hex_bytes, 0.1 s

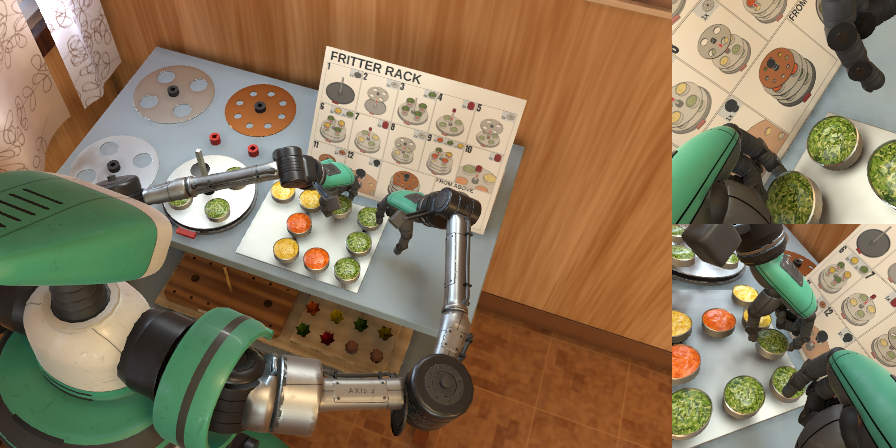R 94 1121 742, -24 96 -11, -41 0 91, 42, tips 15 8 124, 15 86 126, 6 43 74, -10 40 66, -21 39 59. L -4 1177 856, 0 100 1, -77 0 -64, 31, tips 15 -15 124, 15 -78 126, 6 -44 70, -10 -40 62, -21 -40 55. Base. Camera 1213, -1 83 56, 100 1 0

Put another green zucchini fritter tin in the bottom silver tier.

80080080080080080090C80080080080080080080080080080080080080080080076381275A800800800D5D8008008008008008008007FF7E88018007E97FA8057F3800800800
